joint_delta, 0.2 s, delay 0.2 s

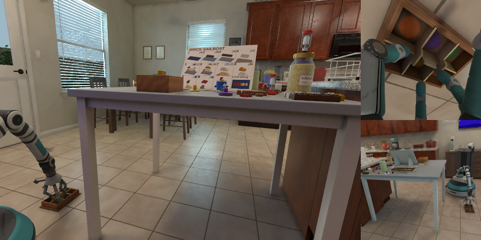R joints -48 56 95 -9 19 43, 464 431 90, 16 10 -98, 96 21 18, 59, tips 0 -40 147, 113 -37 129, 21 29 147, -21 29 146, -108 -35 134. Torso joints 42. Base. Camera 286 -1011 888, 67 71 -21, 73 -68 3

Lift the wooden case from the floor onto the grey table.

R511514434563609730501t500502500i500500500m501501500r499501500l497499497
